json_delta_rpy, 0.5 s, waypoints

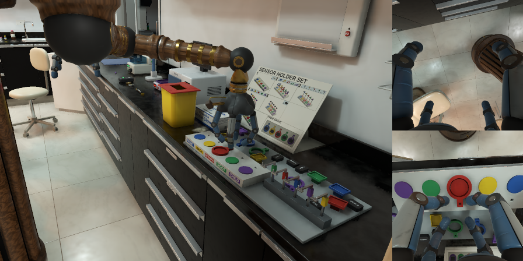R 563 -415 82, -1 0 -100, 99 14 -1, 58, tips 0 -39 178, 39 0 179, 0 39 179, -39 0 179. L 508 267 263, 0 0 -100, 0 -100 0, 195, tips 0 110 179, 110 0 179, 0 -110 179, -110 0 179. Base. Camera -336 -696 506, 83 40 -39, 45 -89 4

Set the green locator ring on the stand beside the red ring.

{"right": {"position": {"x": 81.8, "y": -74.3, "z": -4.1}, "rotation": {"roll": -0.5, "pitch": -0.4, "yaw": -6.7}, "thumb": {"thumb_x": 0.0, "thumb_y": -0.2, "thumb_z": 0.7}, "index": {"index_x": -0.2, "index_y": 0.0, "index_z": 0.0}, "middle": {"middle_x": 0.0, "middle_y": -0.3, "middle_z": 0.0}, "ring": {"ring_x": 0.4, "ring_y": 0.0, "ring_z": -0.1}}, "left": {"position": {"x": 0.0, "y": 0.0, "z": 0.2}}, "base": {"forward": 0.0, "left": 0.1, "turn_left": 0.0}}
